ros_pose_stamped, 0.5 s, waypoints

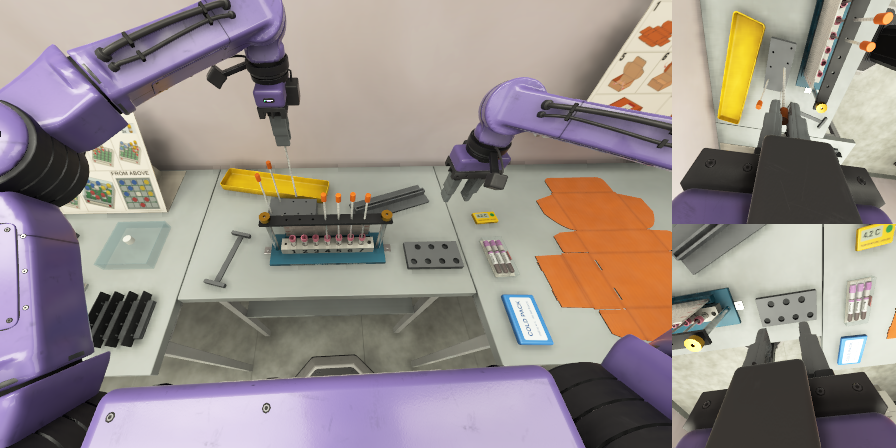R 478 -296 221, 0 0 -100, 0 -100 0, 37. L 572 88 318, 0 0 -100, -100 2 0, 11. Base. Head -3 56. Camera 121 -3 649, 56 -3 -83, -5 -100 0
right_pose: {position: {x: 0.4779, y: -0.2965, z: 0.2215}, orientation: {x: 1.000, y: 0.001, z: 0.002, w: 0.001}}
right_gripper: {position: 0.0367}
left_pose: {position: {x: 0.5716, y: 0.0879, z: 0.3184}, orientation: {x: -0.700, y: 0.715, z: -0.001, w: 0.000}}
left_gripper: {position: 0.0108}
base: {forward: 0.0000, left: 0.0000, turn_left: 0.000}
head: {pan: -0.048, tilt: 0.979}

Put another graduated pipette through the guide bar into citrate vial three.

right_pose: {position: {x: 0.4777, y: -0.2965, z: 0.2217}, orientation: {x: 1.000, y: 0.001, z: 0.002, w: 0.001}}
left_pose: {position: {x: 0.4776, y: 0.0417, z: 0.3831}, orientation: {x: -0.700, y: 0.715, z: 0.001, w: -0.001}}
left_gripper: {position: 0.0078}
base: {forward: 0.0001, left: 0.0000, turn_left: 0.000}
head: {pan: -0.047, tilt: 0.978}
